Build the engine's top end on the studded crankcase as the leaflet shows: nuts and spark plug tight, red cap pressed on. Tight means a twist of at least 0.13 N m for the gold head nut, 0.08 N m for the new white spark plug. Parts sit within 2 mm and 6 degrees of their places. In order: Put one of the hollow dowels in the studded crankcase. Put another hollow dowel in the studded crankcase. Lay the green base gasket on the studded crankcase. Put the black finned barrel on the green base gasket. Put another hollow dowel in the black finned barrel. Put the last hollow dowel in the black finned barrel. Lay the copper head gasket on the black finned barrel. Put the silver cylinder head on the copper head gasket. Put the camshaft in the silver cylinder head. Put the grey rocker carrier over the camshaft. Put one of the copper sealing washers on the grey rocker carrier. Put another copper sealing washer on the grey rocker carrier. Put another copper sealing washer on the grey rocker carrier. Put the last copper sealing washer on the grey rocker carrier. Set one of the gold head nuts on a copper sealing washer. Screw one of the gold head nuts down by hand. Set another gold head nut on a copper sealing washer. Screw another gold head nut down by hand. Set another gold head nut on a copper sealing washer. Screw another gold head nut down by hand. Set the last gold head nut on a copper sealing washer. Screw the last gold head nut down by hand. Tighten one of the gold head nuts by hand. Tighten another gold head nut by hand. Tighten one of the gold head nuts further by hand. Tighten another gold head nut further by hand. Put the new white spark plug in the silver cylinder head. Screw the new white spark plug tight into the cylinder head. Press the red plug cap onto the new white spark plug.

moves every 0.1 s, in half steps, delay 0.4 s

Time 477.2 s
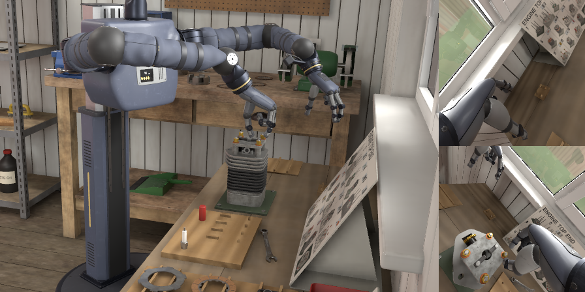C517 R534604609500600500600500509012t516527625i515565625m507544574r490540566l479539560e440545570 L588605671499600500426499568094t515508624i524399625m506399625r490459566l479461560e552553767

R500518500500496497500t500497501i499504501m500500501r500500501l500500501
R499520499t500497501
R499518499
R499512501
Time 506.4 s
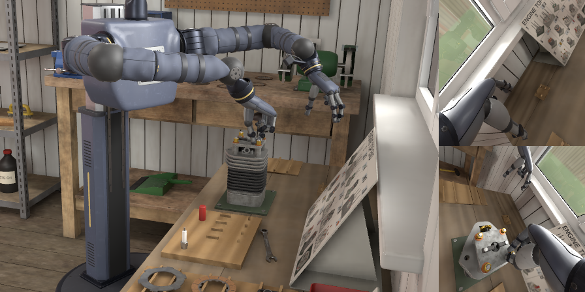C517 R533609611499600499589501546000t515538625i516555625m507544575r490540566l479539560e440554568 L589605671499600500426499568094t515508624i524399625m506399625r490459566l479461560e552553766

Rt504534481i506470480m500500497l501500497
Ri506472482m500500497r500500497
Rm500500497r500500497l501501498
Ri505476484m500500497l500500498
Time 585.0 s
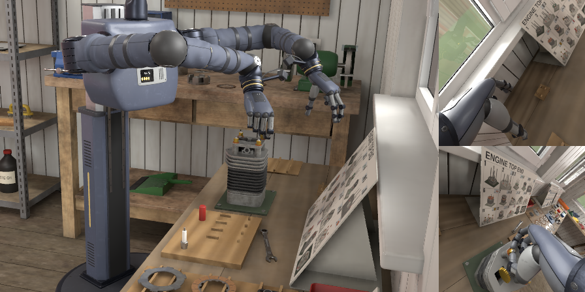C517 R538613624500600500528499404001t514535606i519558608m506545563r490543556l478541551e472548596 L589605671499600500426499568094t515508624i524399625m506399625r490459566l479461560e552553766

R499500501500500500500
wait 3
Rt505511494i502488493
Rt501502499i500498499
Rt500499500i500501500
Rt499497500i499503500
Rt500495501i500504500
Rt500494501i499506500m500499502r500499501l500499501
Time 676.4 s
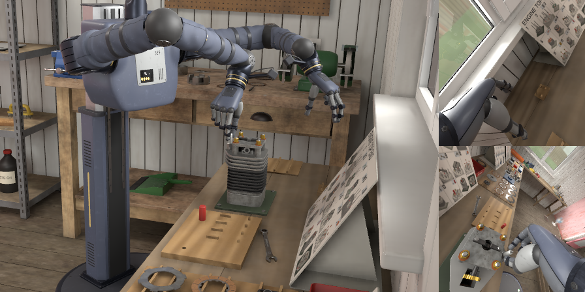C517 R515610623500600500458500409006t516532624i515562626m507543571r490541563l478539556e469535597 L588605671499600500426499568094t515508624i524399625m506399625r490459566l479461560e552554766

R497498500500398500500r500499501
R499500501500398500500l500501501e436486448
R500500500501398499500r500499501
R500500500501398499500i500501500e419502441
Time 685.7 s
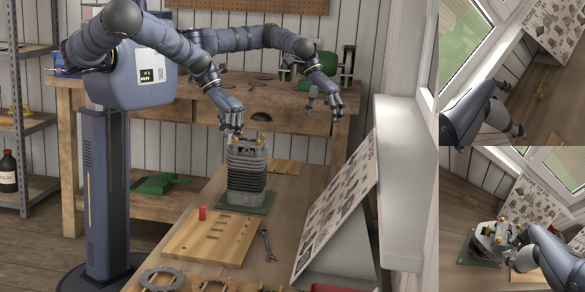C517 R515610622500600500593500462005t515532624i516560625m506543574r490540566l479539559e442529576 L588605671499600500426499568094t515508624i524399625m506399625r490459566l479461560e552554766

R501500499501444499500
R501500499501446499500e486526485
R501500499500446500500e489564471
R501500499500446500500e491584468
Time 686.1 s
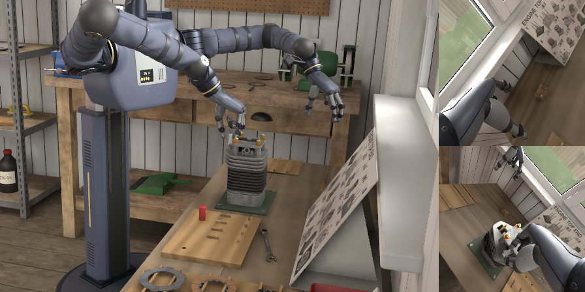C517 R515610623499600500598501520006t515532625i515561625m506543574r490540566l479539559e434528573 L588605671499600500426499568094t515508624i524399625m506399625r490459566l479461560e552553766

R500500497500444500500i500502500
R500502500500434500500
R501500501500422500500i500500499
R500500500500414500500i500499500
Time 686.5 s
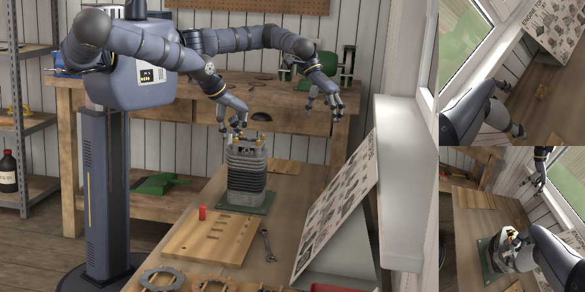C517 R515610623500600500582500558006t515532625i515562626m506543574r490540566l479539559e431539568 L588605671499600500426499568094t515508624i524399625m506399625r490459566l479461560e552553766

R500502500500404500500i500499500e561538522
R500502500500398500500
R501500501500396500500e583518545
R501500501500396500500
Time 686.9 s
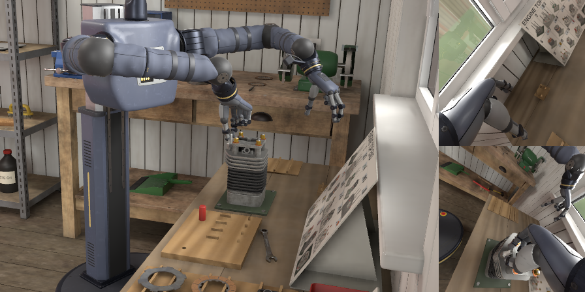C517 R515610622500600500538500593006t515532624i515562625m506544574r490540566l479539559e437554567 L588605671499600500426499568094t515508624i524399625m506399625r490459566l479461560e552554766

R501500501497396500500e581500559
R500502500497418500500
R501500499497458500500
hold
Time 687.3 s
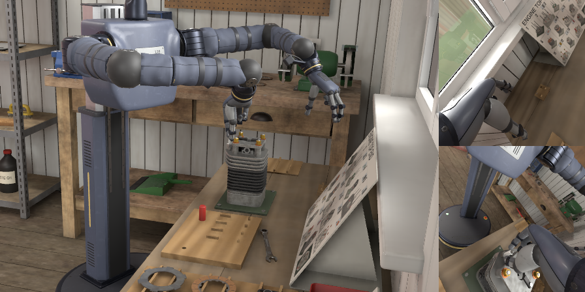C517 R515610622500600501461499592006t515532624i516562626m506543574r490540566l479539559e454558576 L588605671499600500426499568094t515508624i524399625m506399625r490459566l479461560e552553766

hold
Rt498497501
Rt499503501i500494500
Rt499503500
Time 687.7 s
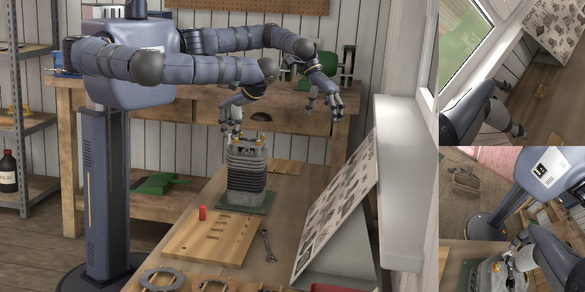C517 R515610623500600501429499571004t516534624i516562626m506543574r490540566l479539559e462558583 L588605671499600500426499568094t515508624i524399625m506399625r490459566l479461560e552553766

Rt499500500i501494500
Rt500501500i501496500
Rt500506498i501493497m500500499
Rt501512496i502488495m500500497r500500497l500500498
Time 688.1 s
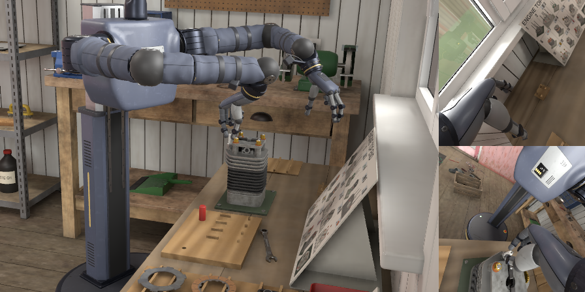C517 R515610622500600500429500571000t516535625i516558626m506543574r490540566l479539559e462558583 L588605671499600500426499568094t515508624i524399625m506399625r490459566l479461560e552553766

Rt501516495i502485494l501500497
Rt501515495m500500497r500500497
Rm500500497r500500497l501501497
Rm500500497r500500497
Rm500500497l500500498
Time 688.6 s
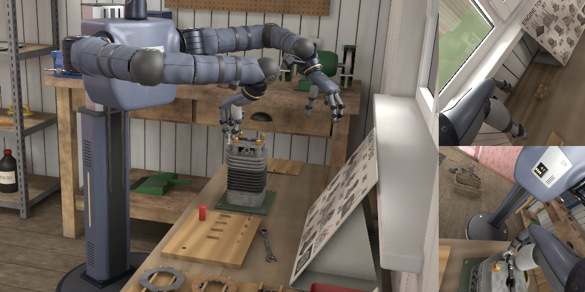C517 R515610622500600500429500571000t516537624i516556625m506544572r490540564l479539558e462558583 L588605671499600500426499568094t515508624i524399625m506399625r490459566l479461560e552553766

Rm500500497r500500497l500500498
R500500500500520500500e488498489
R500500500500562500500m500500497r500501497l500501498
R500500500500592500500e435494450
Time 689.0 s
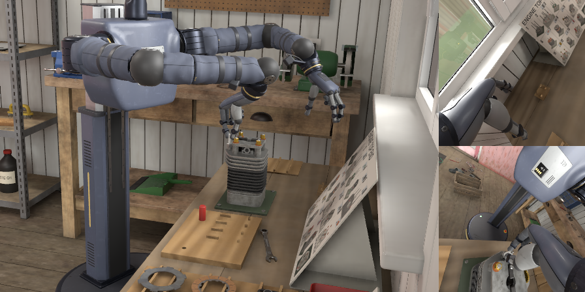C517 R515610622500600500429500571000t516537624i516556626m506544569r490540561l479540555e462558583 L588605671499600500426499568094t515508624i524399625m506399625r490459566l479461560e552553766

R500500500501602499500m500500497l500501498
R500500500501602499500m500501498r500501499
R501500499500602500500e419474459
R501500499500600500500
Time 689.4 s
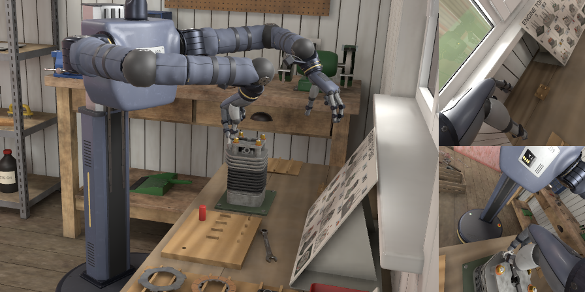C517 R515610622500600500463500593000t515537624i516556626m506544565r490541558l478541552e454557576 L588605671499600500426499568094t515508624i524399625m506399625r490459566l479461560e552554766

R501500499500592497500m500500499r499501499l500501500e441448482
R501500499500584497500e456428495
R500500497500572500500
R500500497500562500500
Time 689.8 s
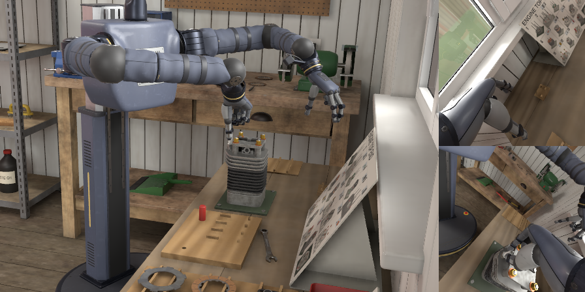C517 R515610623499600500539501592000t515537624i516556626m506545563r490542557l478541551e437552568 L588605671499600500426499568094t515508624i524399625m506399625r490459566l479461560e552554766

R500500497500558500500
R500500497500558500500e501466511
R500502497499560501500e504514496
R500502497499562501500e509536490
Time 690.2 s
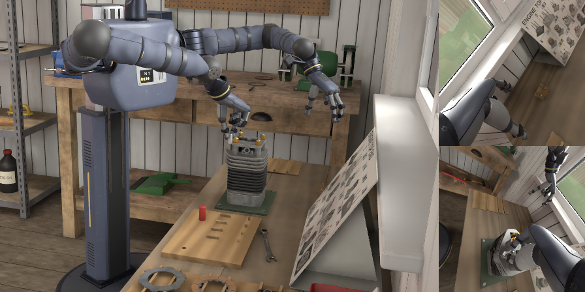C517 R515610623500600500582500557000t515537624i516557626m506545563r490542556l478542551e431537568 L588605671499600500426499568094t515508624i524399625m506399625r490459566l479461560e552554766

R498500496499566499500
R498500496499580499500
R500500497499594501500
R500500497499600501500e580490543
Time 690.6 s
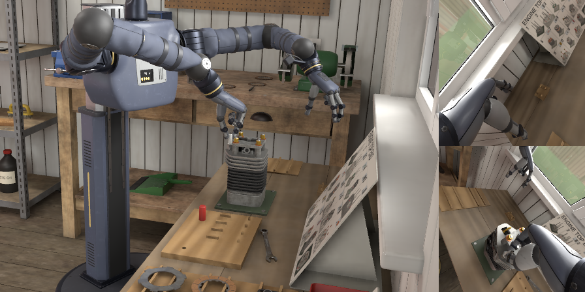C517 R515610623499600501599501515000t515538624i516557626m506545563r490542556l478542551e432537569 L589605671499600500426499568094t515508624i524399625m506399625r490459566l479461560e552553766

R498500496499604501500
R497500497499604501500e584496559
R497500497499604501500
R497500497499604501500e568510556
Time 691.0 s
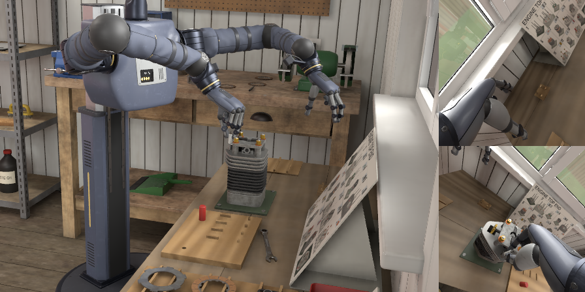C517 R515610623500600501587500450000t516537624i516557626m506545563r490542556l478542551e445537574 L589605671499600500426499568094t515508624i524399625m506399625r490459566l479461560e552553766

R497500497499602501500
R496500499499602501500e548484560
R496500499499598501500e537460563
R497500500497562500500e521472540
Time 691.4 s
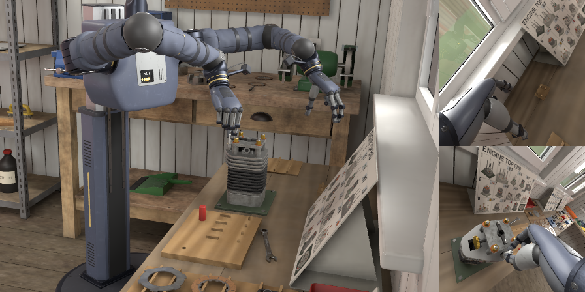C517 R515610623500600501524501403000t516537624i516556626m506545563r490542556l478542551e461538587 L589605671499600500426499568094t515508624i524399625m506399625r490459566l479461560e552554766

R497498500500522500500
hold
hold
R499498501500500500500
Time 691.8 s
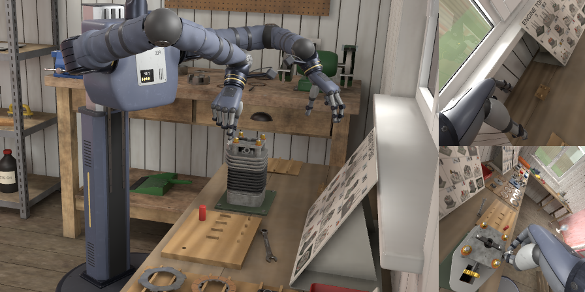C517 R515610623500600499460499409000t516537624i516556626m506545563r490542556l478542551e470534598 L589605671499600500426499568094t515508624i524399625m506399625r490459566l479461560e552553766

hold
R497500500
hold
Rt502513496i502488495r500501500
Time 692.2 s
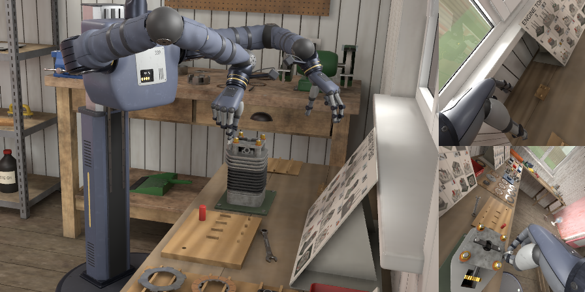C517 R515610622500600500457500410000t516537624i516556626m506545563r490542556l478542551e470534598 L589605671499600500426499568094t515508624i524399625m506399625r490459566l479461560e552553766

Rt501506498i501494498
Rt500499500i500501500r500499500
Rt500498500i500502500r500499500
Rt500497500i500503500
Rt499497500i499504500
Rt499497500
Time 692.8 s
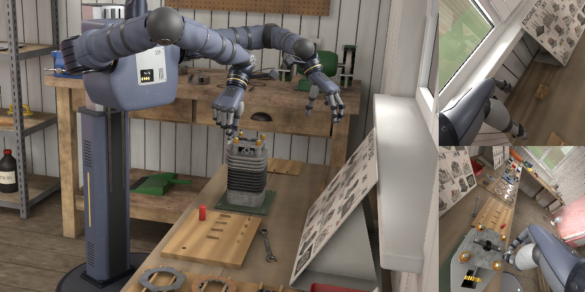C517 R515610622500600500457499410000t516536624i516556626m506545563r490543556l478542551e470534598 L589605671499600500426499568094t515508624i524399625m506399625r490459566l479461560e552553766

Ri499503500m500499503r500499502l500499502
Rm500500504r500499504l500499503
Rm500499508l501498505
R500500500500498500500r500499506l501499503
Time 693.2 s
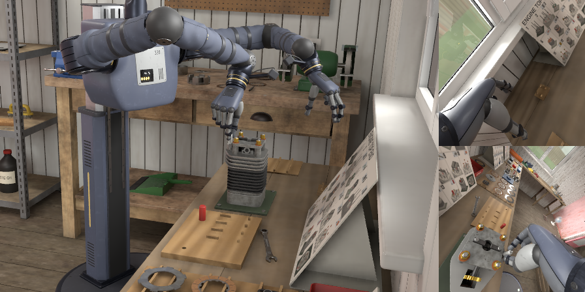C517 R515610623500600500457500410005t516533625i516560626m506545563r490542556l478542551e470534598 L588605671499600500426499568094t515508624i524399625m506399625r490459566l479461560e552553766

R500500500500468500500t500501500i500499500m500501504l501498504
R499500499500424500500m500500502r500500504
R497498500501402499500m500500502r500500502l501499503e459472465
R497498500501398499500m500499503r500500502l500500502
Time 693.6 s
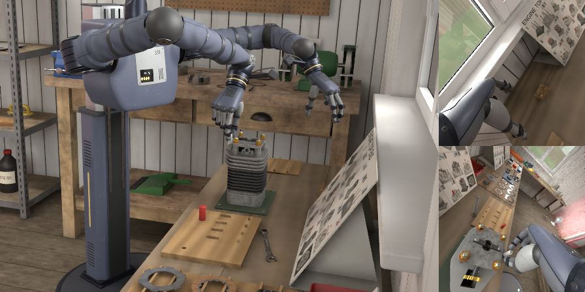C517 R515610623500600500458500409007t515531625i515563626m506544569r490541560l478540555e470534598 L588605671499600500426499568094t515508624i524399625m506399625r490459566l479461560e552553766

R499500499500398500500m500500502
R499500499500398500500m500500502e433488445
R500500500500398500500
R500500500500398500500i500502500e420506442
